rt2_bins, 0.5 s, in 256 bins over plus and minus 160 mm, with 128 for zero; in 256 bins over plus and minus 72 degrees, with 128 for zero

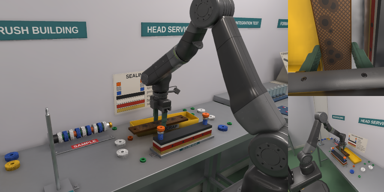R 568 22 859, 0 0 -100, -100 6 0, 58. Base. Camera -174 582 1283, 80 -51 -30, -54 -84 0

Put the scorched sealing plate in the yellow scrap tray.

0 181 67 128 128 128 121 144 128 128 128
